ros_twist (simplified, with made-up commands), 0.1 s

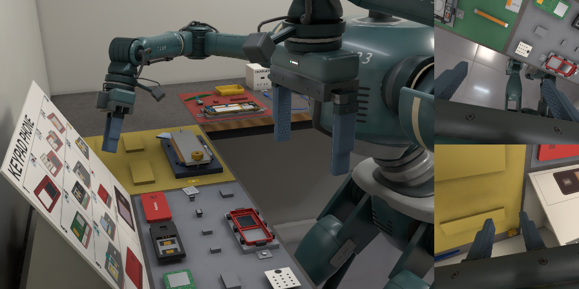R 501 -269 87, 35 28 -90, -3 96 29, 37. L 366 267 248, 0 0 -100, 0 -100 0, 110. Base. Camera 699 734 475, -38 -85 -37, -91 42 -3

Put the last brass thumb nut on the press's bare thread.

right_twist: {linear: {x: 0.215, y: -0.043, z: -0.011}, angular: {x: -0.37, y: -0.94, z: 1.37}}
right_gripper: {position: 0.037}
left_twist: {linear: {x: 0.000, y: 0.000, z: 0.000}, angular: {x: 0.00, y: 0.00, z: 0.00}}
left_gripper: {position: 0.110}
cmd_vel: {linear: {x: 0.000, y: 0.000}, angular: {z: 0.00}}
